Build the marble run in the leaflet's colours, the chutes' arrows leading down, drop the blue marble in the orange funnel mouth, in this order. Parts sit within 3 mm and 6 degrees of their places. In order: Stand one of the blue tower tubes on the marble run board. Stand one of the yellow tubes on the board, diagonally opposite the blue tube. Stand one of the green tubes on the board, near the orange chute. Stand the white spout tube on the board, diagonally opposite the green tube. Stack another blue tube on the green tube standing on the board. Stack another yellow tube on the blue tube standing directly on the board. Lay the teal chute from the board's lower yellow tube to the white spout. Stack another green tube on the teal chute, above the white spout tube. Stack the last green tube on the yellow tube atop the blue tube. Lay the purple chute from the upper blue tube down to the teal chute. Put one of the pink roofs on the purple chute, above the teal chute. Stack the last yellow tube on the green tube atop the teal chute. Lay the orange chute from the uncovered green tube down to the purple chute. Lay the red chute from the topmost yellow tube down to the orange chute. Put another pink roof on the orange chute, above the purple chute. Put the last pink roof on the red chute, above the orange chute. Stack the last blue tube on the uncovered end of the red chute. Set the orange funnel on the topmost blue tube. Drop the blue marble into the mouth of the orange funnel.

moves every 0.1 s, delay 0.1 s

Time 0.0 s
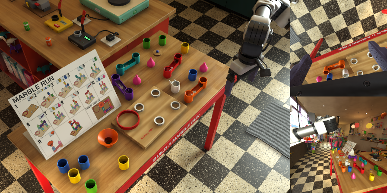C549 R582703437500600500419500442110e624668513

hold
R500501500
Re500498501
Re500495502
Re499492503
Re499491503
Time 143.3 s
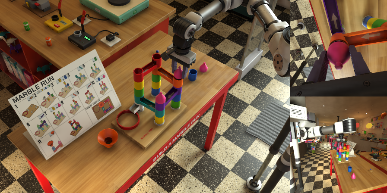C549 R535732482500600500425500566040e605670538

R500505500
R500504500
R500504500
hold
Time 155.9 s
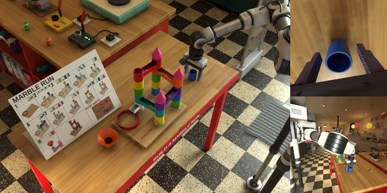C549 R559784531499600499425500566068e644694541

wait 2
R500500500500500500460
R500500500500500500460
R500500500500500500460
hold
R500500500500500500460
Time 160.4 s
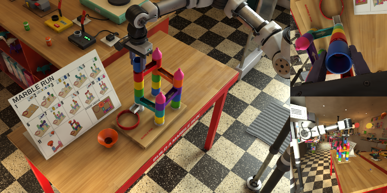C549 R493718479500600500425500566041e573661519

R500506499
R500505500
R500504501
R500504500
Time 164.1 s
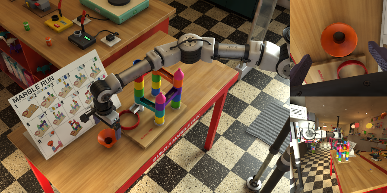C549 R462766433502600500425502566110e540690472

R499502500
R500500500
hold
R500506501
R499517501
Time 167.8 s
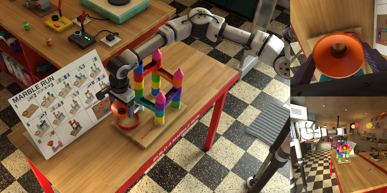C549 R477748446501600500425501566085e550677496

B516497500
B530494500
B538492500
R498502502499500499500 B534493500
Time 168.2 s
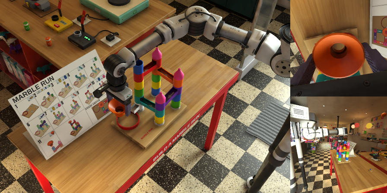C549 R472747449500600500425500566085e545677500

R501499500 B520496500
R502497498
hold
hold
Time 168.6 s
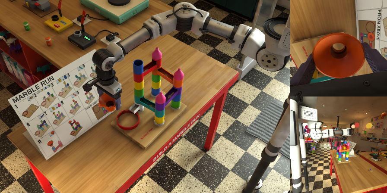C549 R464748456502600499425502566085e537677506

hold
hold
hold
R500484500
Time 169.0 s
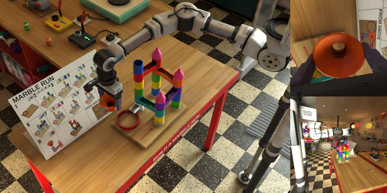C549 R465748456501600499425502566085e538677506

R500468500
R501451501
R503440502
R506434506
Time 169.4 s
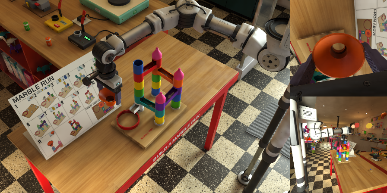C549 R465736456501600499425501566085e539671506

R511434510
R521438517
R530446524501500500500
R538462531
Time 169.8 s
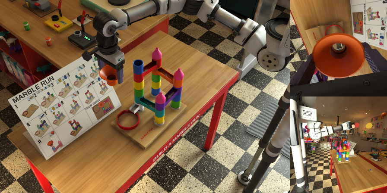C549 R469709460501600499425501566085e544658509

R542477535
R540489533
R534495528
R525502520
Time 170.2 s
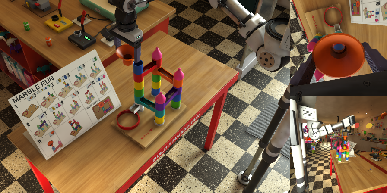C549 R485697474500600500425500566085e559650522

R516507513
R508506506
hold
hold
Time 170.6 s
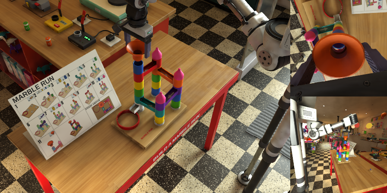C549 R493698480500600500425500566085e567650529

hold
R500506501
R500511501
R500512500
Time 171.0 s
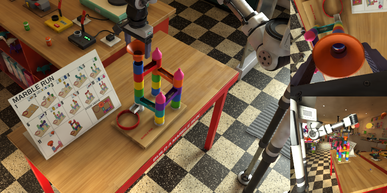C549 R493700480500600500425500566085e567650529

R500509500
R500507500
R500506500
R500505500
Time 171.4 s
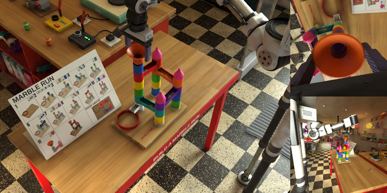C549 R493703480500600500425500566085e567652530

R500504500
R500504500
R500504500
hold
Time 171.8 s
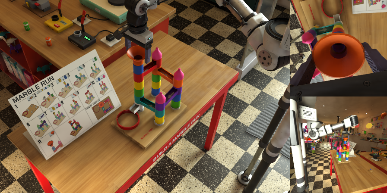C549 R493705480500600500425500566085e566653530

hold
R500501500500500500512
hold
hold
hold
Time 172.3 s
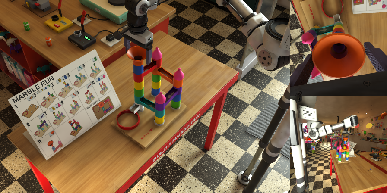C549 R493706480500600500425500566097e567653530

R500498500
R501487502
R505478508
R519487524
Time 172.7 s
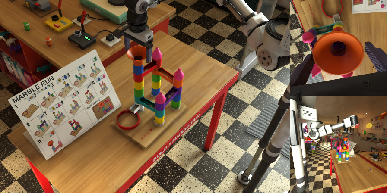C549 R493704480500600500425500566097e567653530

R532505540
R537518552
R534522555
R528524557
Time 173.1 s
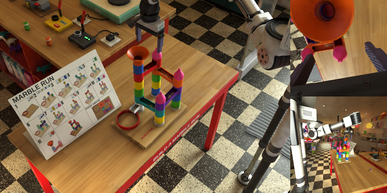C549 R506705498499600500425500566097e581653539

R522525560
R516526563
R511525564
R508525564
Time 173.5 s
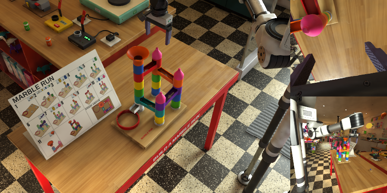C549 R514715522500600500425500566097e598661547

R505525564
R503525565
R502526564
R502530562
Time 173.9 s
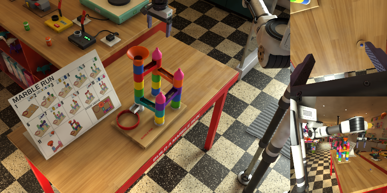C549 R516726549500600499425500566097e605669550

R502535559
R501543554
R501549547
R500554536
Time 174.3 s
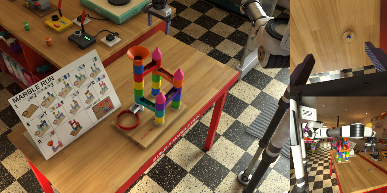C549 R517742572500600499425501566097e604678551

R499555526
R499550516
R499542509
R499532503
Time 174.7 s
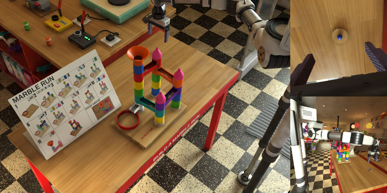C549 R517764582500600499425501566097e600689551

R499522501
R499512500
hold
hold
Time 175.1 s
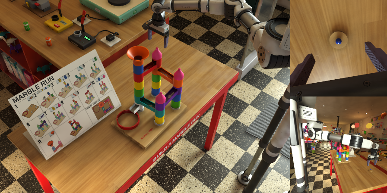C549 R517772582500600499425501566097e598694550

hold
hold
R500509500500500500460
R500520500500500500460
R500530500500500500460
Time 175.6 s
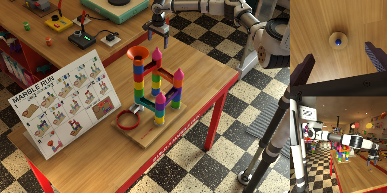C549 R517774582500600499425501566097e598695550

R500532500
R501525499500500500460
R500514500500500500464
R500508500
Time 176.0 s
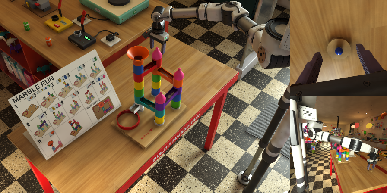C549 R517785582500600499425501566066e596701549

R500507500
R500505500
hold
hold
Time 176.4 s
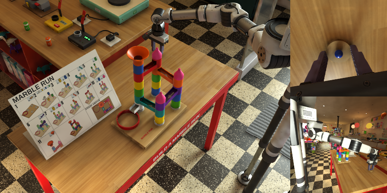C549 R517788582500600499425501566045e596703548

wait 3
R500500500500500500460
R500500500500500500460
R500500500500500500460
hold
hold
R500500500500500500466
hold
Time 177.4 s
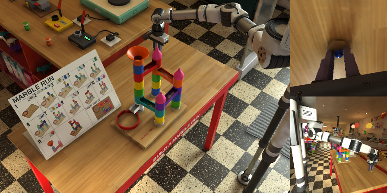C549 R517788582500600499425501566015e596703548

hold
R500493500
R500480500
R500463500
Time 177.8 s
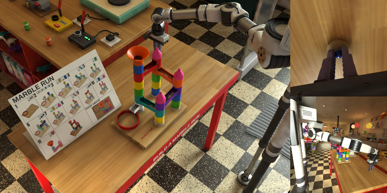C549 R517786582500600499425501566014e596702548

R500450500
R500441499
R499437496
R498436490e506470502
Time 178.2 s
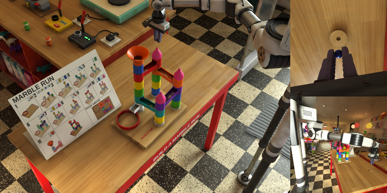C549 R517764582500600499425500566014e599692550

R496438484
R494442476
R492445468
R491451461
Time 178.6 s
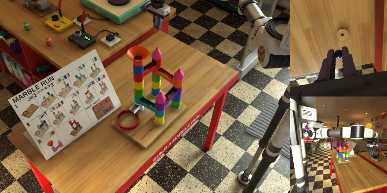C549 R515739575500600500425500566014e601679551

R489456455
R488462449
R487468445
R486472443
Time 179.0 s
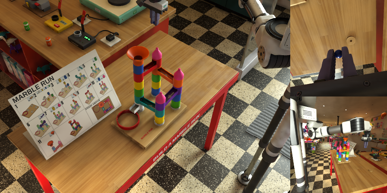C549 R511721556500600500425500566014e600669549

R486473443
R486474442
R486473442
R487474442
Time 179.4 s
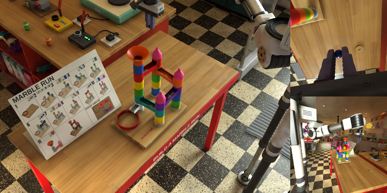C549 R505709532500600500425500566014e594661546

R487474442
R486474442
R485474442
R486477443
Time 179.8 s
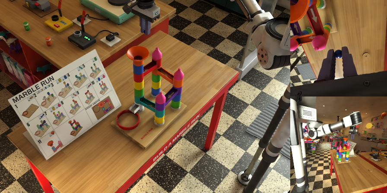C549 R500698508500600500425500566014e584654540

R487481446
R489489452
R491497460
R493504471
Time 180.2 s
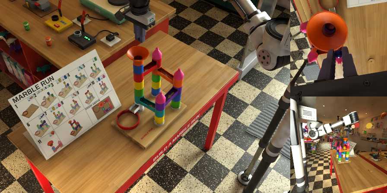C549 R495692487501600500425500566014e572648531

R495510482
R498511491
hold
hold
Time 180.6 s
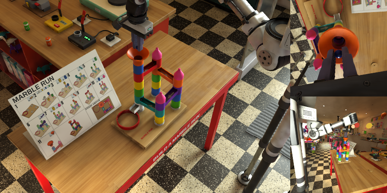C549 R493695480501600500425500566014e567648528

hold
R500508501
R500516501
R500519500
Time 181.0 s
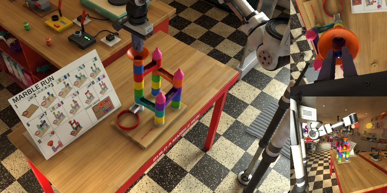C549 R493697480500600500425500566014e567649528

R500514500
R500508500
hold
hold
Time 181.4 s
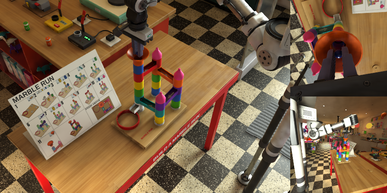C549 R493702480500600500425500566014e567652529

hold
R500500500500500500526
hold
hold
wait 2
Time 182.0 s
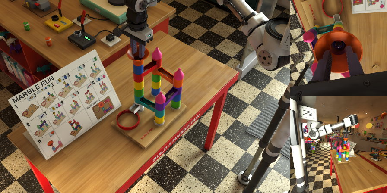C549 R493702480500600500425500566035e567652530

hold
R500492500
R500478500500499500500
R505470499500490501500
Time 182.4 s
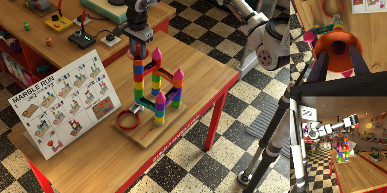C549 R493702480500600500425500566040e567651529

R513471498500476501500
R519477497500465500500
R520482497500460499500
R519487498500459499500
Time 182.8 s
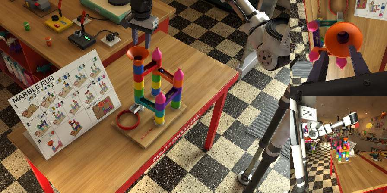C549 R496691480499600500412499547040e570649530

R518489497500460500500
R519489497500460500500
R519489497500459499500
R521490497501459499500e505505505
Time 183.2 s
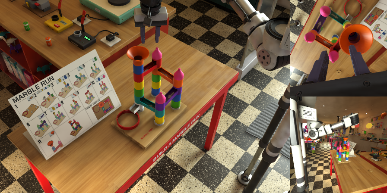C549 R505684478499600500401499484040e572652533

R522490497500460500500e511496504
R522492497500466500500e513496505
R520498497500476500500
R513503498500486499500
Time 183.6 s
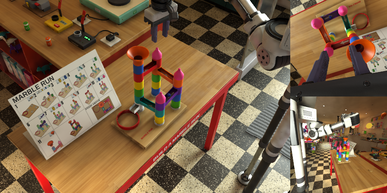C549 R513681478499600500422499438040e576652535

R505503499500494499500
hold
hold
hold
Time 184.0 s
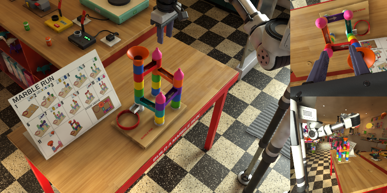C549 R517681477499600500434499425040e576654536

hold
hold
hold
hold
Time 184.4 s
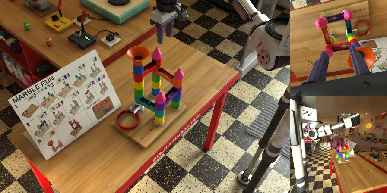C549 R517681477500600500434500425040e576654536

hold
hold
hold
hold
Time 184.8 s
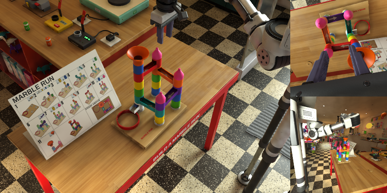C549 R517681477500600500434500425040e576654536

hold
hold
hold
hold
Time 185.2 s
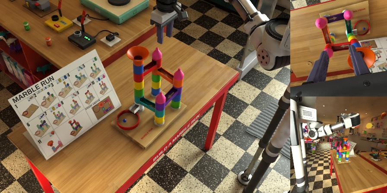C549 R517681477500600500434500425040e576654536

hold
hold
hold
hold
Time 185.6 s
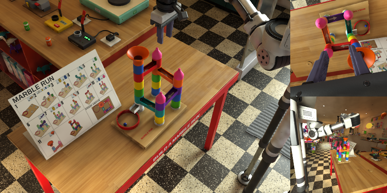C549 R517681477500600500434500425040e576654536

hold
hold
hold
hold
